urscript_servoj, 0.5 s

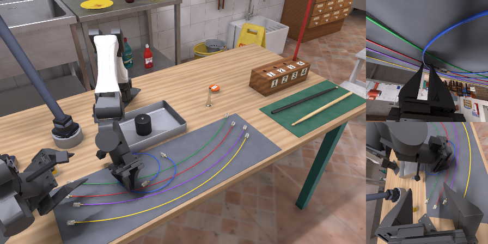R joints -27 -25 138 86 39 97, 234 -210 158, 16 78 -60, 77 -48 -42, 75. L joints 62 32 91 24 107 28, 320 -122 14, 50 -31 -81, 50 87 -3, 17. Camera 651 -559 695, -27 73 -63, 94 35 0
servoj([-0.4679, -0.4308, 2.4080, 1.5002, 0.6888, 1.6975]) # right
rq_move(0) # right
servoj([1.0806, 0.5606, 1.5966, 0.4199, 1.8684, 0.4843]) # left
rq_move(198) # left

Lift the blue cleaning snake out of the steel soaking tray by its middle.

servoj([1.0846, 0.5496, 1.5026, 0.5669, 1.8787, 0.4866]) # left
rq_move(86) # left
